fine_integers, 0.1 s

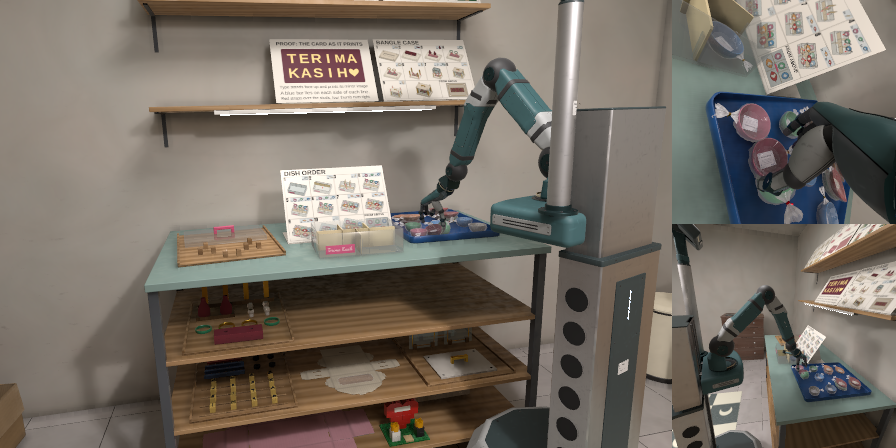R 596 -6 65, 6 -20 -98, 97 24 1, 50, tips 15 2 124, 15 91 126, 6 43 74. Base. Camera -766 1222 466, 84 -49 -22, -51 -86 -3
59611,-617,6478,18293,23390,-1801,5023,1507,192,12437,1525,9111,12558,645,4319,7417,0,0,0

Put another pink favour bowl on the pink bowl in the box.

59662,-1000,4903,18367,23339,-1803,5012,1502,204,12439,1493,9146,12544,643,4352,7389,4,0,3
